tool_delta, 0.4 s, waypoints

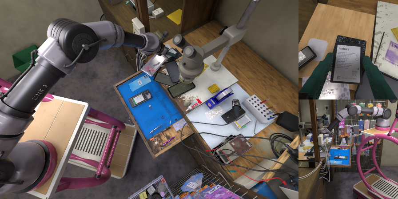R 72 725 624, 52 76 40, 61 -1 -79, 59. Camera 876, -9 93 37, 100 10 0

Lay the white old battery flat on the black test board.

R506502536497500505489
